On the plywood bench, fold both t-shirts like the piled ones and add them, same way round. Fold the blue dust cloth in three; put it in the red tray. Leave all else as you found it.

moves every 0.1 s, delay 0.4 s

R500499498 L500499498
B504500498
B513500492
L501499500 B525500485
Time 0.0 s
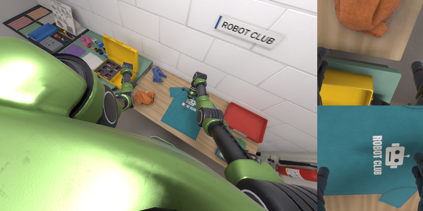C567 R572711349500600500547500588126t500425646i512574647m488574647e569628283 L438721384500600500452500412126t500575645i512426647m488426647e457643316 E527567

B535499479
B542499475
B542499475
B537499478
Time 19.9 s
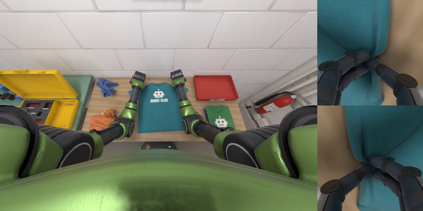C566 R544702385500600500474500403000t500495645i512508646m488508646e554647282 L470702383500600500472500596000t500503645i512491647m488491647e457649281 E500566

R501470482503501500500 L500470486503501500500
R501475483 L500475487
R501481486502501499500 L500481489502500500500
R501489491 L499489493501500500500
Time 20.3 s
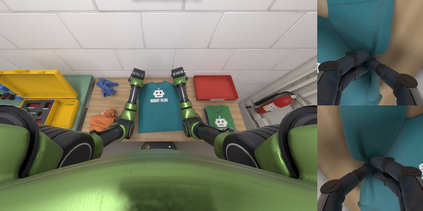C566 R544691381500600502473502404000t500495645i512508646m488508646e554649279 L470691380500600502473498596000t500503645i512491647m488491647e457650279 E500566

hold
R500498498500500500500
hold
L500499499
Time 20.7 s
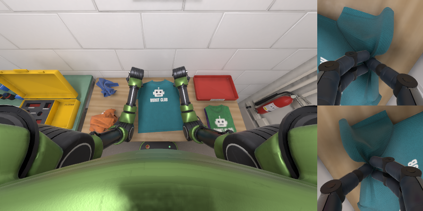C566 R544682376501600505472505404000t500495645i512508646m488508646e555651274 L470682376500600505474495596000t500503645i512491647m488491647e456651275 E500566

hold
hold
R501491497501500500500 L500490497501500500500
R501481495502500500500 L500480496502501500500
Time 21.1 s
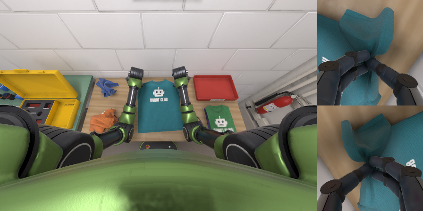C566 R544682375501600505472505404000t500495645i512508646m488508646e555651274 L470682376500600505474495596000t500503645i512491647m488491647e456651275 E500566

R501467493503500500500 L501466495503501500500
R502457492503499500500 L502457494503501500500
R502451492504499500500 L502451494504501501500
R502448493504499500500i500477488 L502449494504501501500
R502448494505500500500 L502448495505501500500
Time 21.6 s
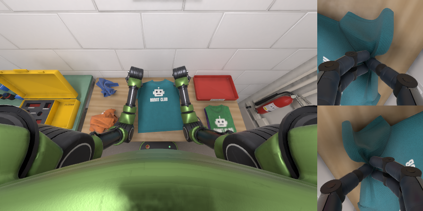C566 R544678375501600506472506404000t500495645i512508646m488508646e555651273 L470678375500600506474494596000t500503645i512491647m488491647e456651274 E500566

R501447495505500500500 L502448496505501500500
R501447496505499500500 L501448497505501500500
R501448497506499500500 L501448497505501500500
R501448498506499500500 L501447498506501500500
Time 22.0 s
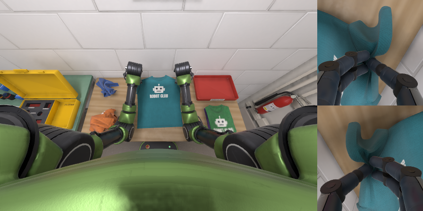C566 R545665373501599510473510404000t500495645i512508646m488508646e554651275 L471664374500599510475490596000t500503645i512491647m488491647e457651276 E500566

R501448498506500500500 L502447498506501500500
R501447499506500500500 L502447500507501501500
R501448501507500500500 L501448501507501501500
R501448504507499500500 L501448504507501501500
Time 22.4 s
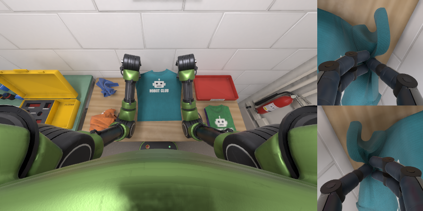C566 R545646372500598517474517405000t500495645i512508646m488508646e553648281 L471645373500599517476484596000t500503645i512491647m488491647e459648283 E500566

R500448506507499500500t500529480 L501449506507501500500
R500448509508499499500 L501449509508501500500
R500449511508499499500 L501450511508501500500
R500450514509499500500 L501450513508501500500
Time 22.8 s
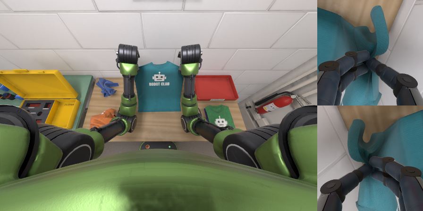C566 R545628372500597525474524406000t500495645i512508646m488508646e551644289 L472628373500597525478476594000t500503645i512491647m488491647e462644291 E500566

R500451516509500500500 L501451516508501500500
R500454521509500500500 L501454521509500500500
R500458527508500500500 L500458527509500500500
R500464534507500500500 L500464534508500500500
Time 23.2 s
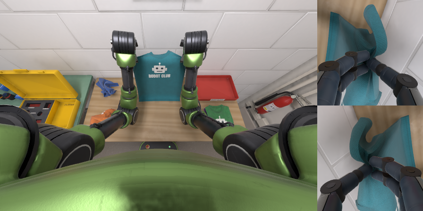C566 R545614375501595532475531408000t500495645i512507646m488508646e550639296 L472614376500595532479469593000t500503645i512491646m488491646e464639298 E500566

R500471538506500500500 L500470538507500500500
R500479535505500500500 L500478535
R500485527504500500500 L499485527504500500500
R500491516503500500500 L499491516
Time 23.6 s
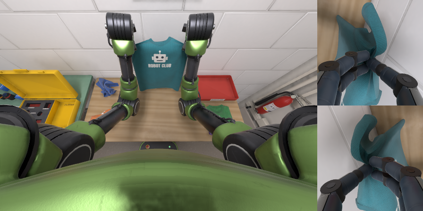C566 R545597384500591542476540412000t500495645i512507646m488508646e548629308 L473597385501591542479459589000t500503645i512491646m488491646e466629310 E500566

hold
hold
hold
hold
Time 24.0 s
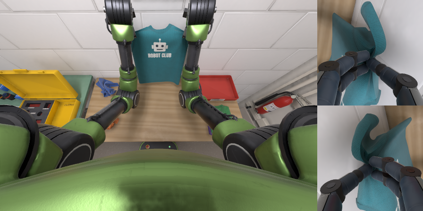C566 R545591394501589545476544414000t500495645i512507646m488508646e548624313 L473590395501589545479456587000t500503645i512491646m488491646e467624314 E500566

hold
hold
hold
hold
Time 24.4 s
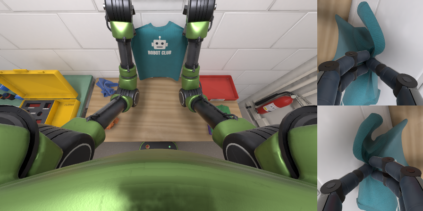C566 R545589396501588547476546414000t500495645i512507646m488508646e548624314 L473589397501588547479454586000t500503645i512491646m488491646e467624315 E500566

hold
hold
hold
hold
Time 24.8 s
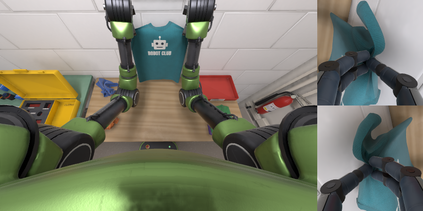C566 R545590396501588547476546414000t500495645i512507646m488508646e548624314 L473589397501588547479454586000t500503645i512491646m488491646e466624315 E500566

hold
hold
hold
hold
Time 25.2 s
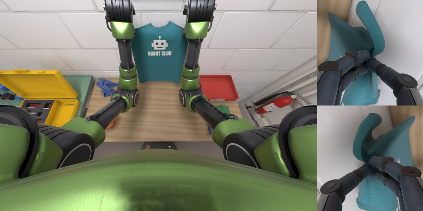C566 R545590396501588547476546414000t500495645i512507646m488508646e548624314 L473589397501588547479454586000t500503645i512491646m488491646e467624315 E500566

hold
hold
hold
hold
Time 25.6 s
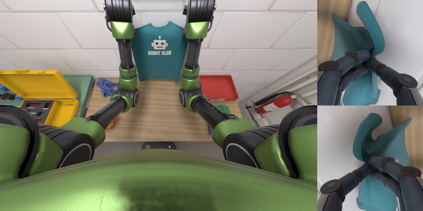C566 R545590396501588547476546414000t500495645i512507646m488508646e548624314 L473589397501588547479454586000t500503645i512491646m488491646e467624315 E500566

hold
hold
hold
hold
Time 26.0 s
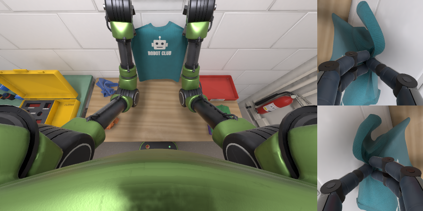C566 R545590396501588547476546414000t500495645i512507646m488508646e548624314 L473589397501588547479454586000t500503645i512491646m488491646e467624315 E500566

hold
hold
hold
hold
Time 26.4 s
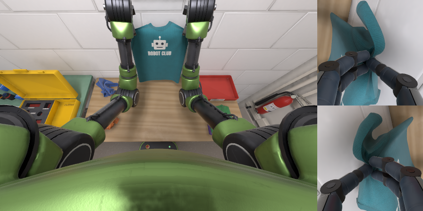C566 R545590396501588547476546414000t500495645i512507646m488508646e548624314 L473589397501588547479454586000t500503645i512491646m488491646e467624315 E500566

hold
hold
hold
hold
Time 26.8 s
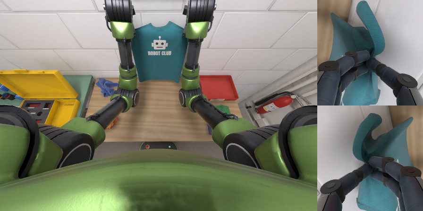C566 R545590396501588547476546414000t500495645i512507646m488508646e548624314 L473589397501588547479454586000t500503645i512491646m488491646e467624315 E500566

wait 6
R501504492 L500505492
R501510485500499499500 L499511485499500501500
R501518475499499499500 L499519476498501501500
R501523468497499499500 L498523469497501501500
R501526464496499499500 L499526464497501501500
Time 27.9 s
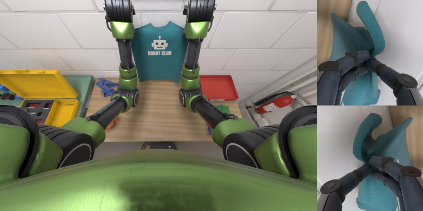C566 R545590396501588547476546414000t500495645i512507646m488508646e548624314 L473589397501588547479454586000t500503645i512491646m488491646e467624315 E500566

R500527462495499499500 L499527462496500500500
R500527462495500500500 L499528462495500500500
R500527461494500500500 L499527462493500500500
R500527462493500500500 L500527462493500500500
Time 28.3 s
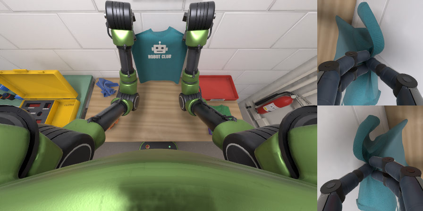C566 R546594390501589546477545414000t500495645i512507646m488508646e548629309 L472594391500589545480455587000t500503645i512491646m488491646e466628310 E500566

R500527462493500500500 L500527461493500500500
R501528462493500500500 L500528462493500500500
R501529462494500500500 L500529462494500500500
R500530463494500500500 L500529463494500500500
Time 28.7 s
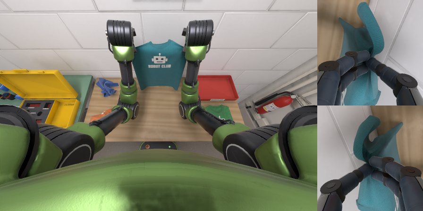C566 R545605376501591540478540411000t500495645i512507646m488508646e549638298 L472605378500592540481461590000t500503645i512491646m488491646e465638300 E500566

R500531464494500500500 L500530464494500500500
R500531465494500500500 L500531465494500500500
R500531466495500500500 L500532465495500500500
R500531466495500500500 L500532465495500500500
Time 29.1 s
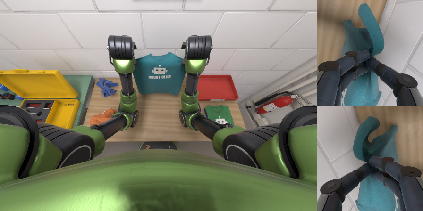C566 R545613366500594535478534409000t500495645i512507646m488508646e550643291 L472613367500594534481466592000t500503645i512491646m488491646e464643292 E500566

R500532466495500500500 L500532466495500500500
R501532466495500499500 L500532466495500500500
R501533466495500499500 L500532467495500500500
R501533466495500500500 L499533466495500500500
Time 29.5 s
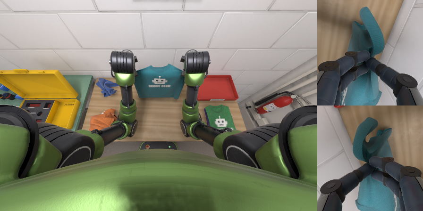C566 R545624354500596529478528407000t500495645i512507646m488508646e552649278 L472624355500596528481472594000t500503645i512491646m488491646e461649280 E500566

R500533467495500500500 L500533467495500500500
R500533467495500500500 L500533467495500500500
R500533467495500500500 L500533467495500500500
R500534467495500500500 L499533467495500500500
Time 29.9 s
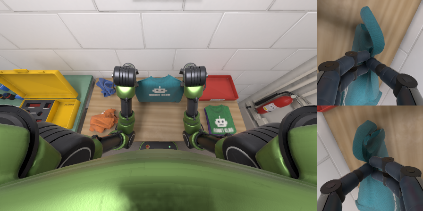C566 R545634343501597523478523405000t500495644i512507646m488508646e555653264 L471634345500597523481477595000t500503645i512491646m488491646e457653266 E500566

R500534467496500500500 L500534466495500500500
R500534467496500500500 L500534467496500500500
R501534467496500500500 L500534467496500500500
R501534467495500500500 L500534467496500500500
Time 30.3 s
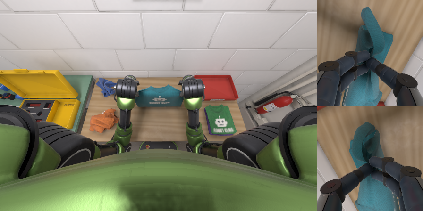C566 R545647331500599517478517404000t500495644i512507646m488508646e560656245 L471647333500599517481483597000t500503645i512491646m488491646e450656248 E500566

R501534468495500500500 L499534468495500500500
R500534468495500500500 L500534468495500500500
R500534468496500500500 L499534468495500500500
R500535468496500500500 L500535468496500500500
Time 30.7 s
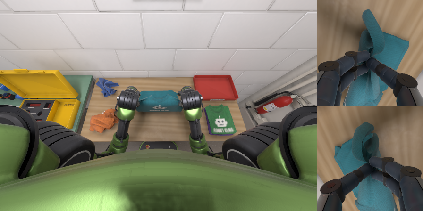C566 R544657322500599513478513403000t500495644i512507646m488508646e565655233 L471657323500599513481487597000t500503645i512491646m488491646e445655236 E500566

R500535469496500500500 L499535468496500500500
R500535469496500500500 L500535469496500500500
R501534470496500500500 L500534470496500500500
R501530474496500500500 L500529475496500500500
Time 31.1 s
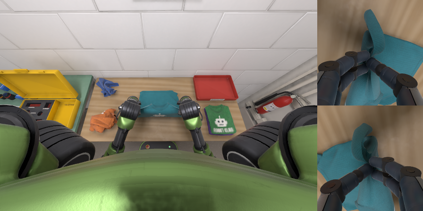C566 R544670311500600507478507403000t500496644i512507646m488508646e574650216 L471670312500600507481493598000t500503645i512491646m488491646e435651221 E500566

R501523481 L500522481
R500514489 L500513489
R500506495
L499502498
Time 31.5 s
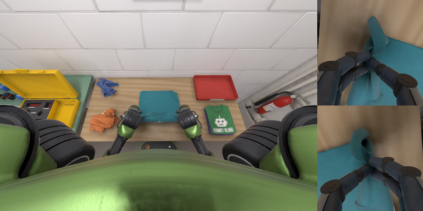C566 R544680302501600503478503403000t500496644i512507646m488508646e580647210 L471680303499600503481497598000t500503645i512491646m488491646e428647215 E500566

hold
hold
L500500500
hold
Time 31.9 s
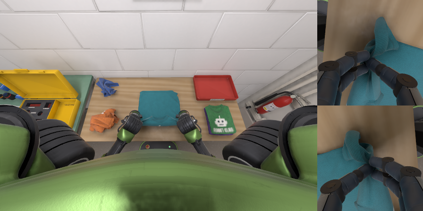C566 R544686297500600501478501403000t500496644i512507646m488508646e584644206 L471686298500600501481499598000t500503645i512491646m488491646e424645212 E500566

hold
R500500501 L500501501
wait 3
R500503495499500500500 L500503495
R500507489 L499506489
R500512481 L499512481
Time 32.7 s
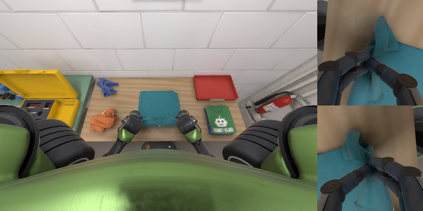C566 R544686297500600501478501403000t500496644i512507646m488508646e584644206 L470686298500600501481499598000t500503645i512491646m488491646e424645212 E500566

R500516476 L499516476
R500519473 L500519474
R500520473 L500520473499500499500
R500521473 L500521474
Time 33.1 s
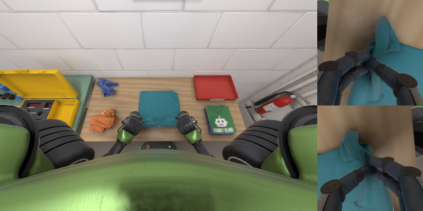C566 R544688294500600500478500403000t500496644i512507646m488508646e586643205 L470688295500600501481499598000t500503645i512491646m488491646e421643211 E500566

R501522474499500500500 L500522474
R501523474 L501522475500500500500
R500522476 L500523475
R500520479 L500519480
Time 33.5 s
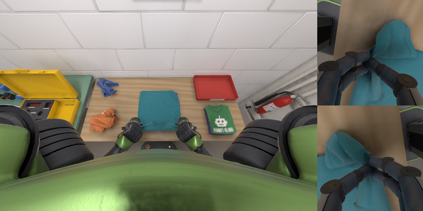C566 R544694286500600500478500403000t500496644i512507646m488508646e598638205 L470695287500600500481500598000t500503645i512491646m488491646e410639211 E500566

R500515485 L499516485
R501509491 L500509492
hold
hold
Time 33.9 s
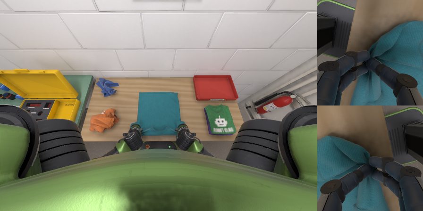C566 R544701278500600500478500403000t500496644i512507646m488508646e606635209 L470701280500600500481500598000t500503645i512491646m488491646e402636217 E500566

hold
hold
hold
hold
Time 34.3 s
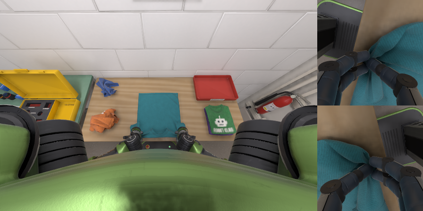C566 R544704275500600500478500403000t500496644i512507646m488508646e612634213 L470704277500600500481500598000t500503645i512491646m488491646e397635222 E500566

Rt500525484i500481490m500480490 Lt500474482i500521489m500521489
Rt500506494i500496496m500495496 Lt500493493i500506495m500506495
Rt500484500i500514500m500513500 Lt500517500i500488500m500488500
Rt500476501i500520501m500520501 Lt500526501i500481501m500481501
Rt500474502i500522502m500522502 Lt500528501i500479501m500479501
Rt500486501i500512501m500512501 Lt500515500i500489500m500488500
Rt500496500i500504500m500504500 Lt500504500m500496500
